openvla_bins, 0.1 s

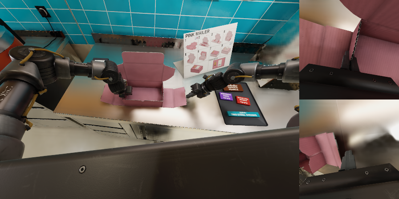R 259 -22 736, -47 35 81, 88 25 40, 0. L -160 -39 756, 2 18 98, 100 4 -3, 3. Base. Camera 651, 0 -50 -86

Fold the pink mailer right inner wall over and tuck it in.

113 127 128 128 128 128 1 128 128 128 128 128 128 0 128 128 128
